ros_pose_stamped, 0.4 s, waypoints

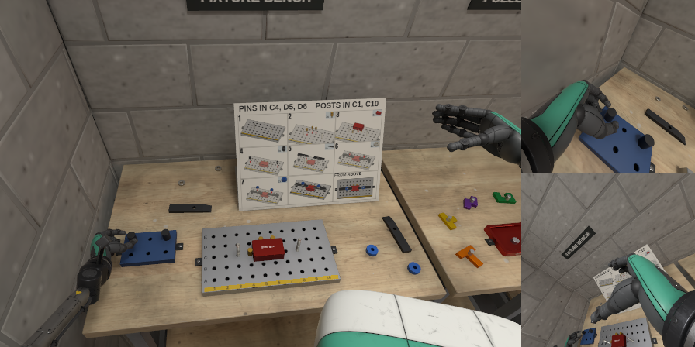R 522 -196 505, 12 98 -17, 99 -12 4, 96, tips 15 -12 123, 21 106 124, 4 106 125, -13 107 122, -28 104 102. L 495 549 68, 71 -41 -58, -50 -86 0, 20, tips 15 -21 124, 16 -69 125, 6 -43 73, -10 -40 66, -21 -39 59. Base. Camera -17 164 888, 70 1 -71, 5 -100 4
right_pose: {position: {x: 0.5221, y: -0.1960, z: 0.5053}, orientation: {x: -0.562, y: -0.516, z: -0.491, w: 0.419}}
right_gripper: {position: 0.0960}
right_thumb: {thumb_x: 0.0149, thumb_y: -0.0121, thumb_z: 0.1231}
right_index: {index_x: 0.0211, index_y: 0.1057, index_z: 0.1242}
right_middle: {middle_x: 0.0040, middle_y: 0.1063, middle_z: 0.1253}
right_ring: {ring_x: -0.0125, ring_y: 0.1067, ring_z: 0.1216}
right_little: {little_x: -0.0281, little_y: 0.1044, little_z: 0.1022}
left_pose: {position: {x: 0.4952, y: 0.5485, z: 0.0685}, orientation: {x: 0.857, y: -0.231, z: 0.445, w: 0.120}}
left_gripper: {position: 0.0197}
left_thumb: {thumb_x: 0.0153, thumb_y: -0.0212, thumb_z: 0.1241}
left_index: {index_x: 0.0159, index_y: -0.0687, index_z: 0.1246}
left_middle: {middle_x: 0.0065, middle_y: -0.0432, middle_z: 0.0734}
left_ring: {ring_x: -0.0098, ring_y: -0.0399, ring_z: 0.0655}
left_little: {little_x: -0.0210, little_y: -0.0393, little_z: 0.0594}
base: {forward: 0.0000, left: 0.0000, turn_left: 0.000}

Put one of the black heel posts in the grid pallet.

right_pose: {position: {x: 0.5222, y: -0.1960, z: 0.5053}, orientation: {x: -0.562, y: -0.516, z: -0.491, w: 0.419}}
right_thumb: {thumb_x: 0.0149, thumb_y: -0.0120, thumb_z: 0.1231}
left_pose: {position: {x: 0.4974, y: 0.5487, z: 0.0666}, orientation: {x: 0.857, y: -0.231, z: 0.445, w: 0.120}}
left_gripper: {position: 0.0231}
left_thumb: {thumb_x: 0.0147, thumb_y: -0.0195, thumb_z: 0.1245}
left_index: {index_x: 0.0152, index_y: -0.0732, index_z: 0.1256}
left_middle: {middle_x: 0.0065, middle_y: -0.0436, middle_z: 0.0735}
left_ring: {ring_x: -0.0106, ring_y: -0.0399, ring_z: 0.0660}
left_little: {little_x: -0.0211, little_y: -0.0383, little_z: 0.0594}
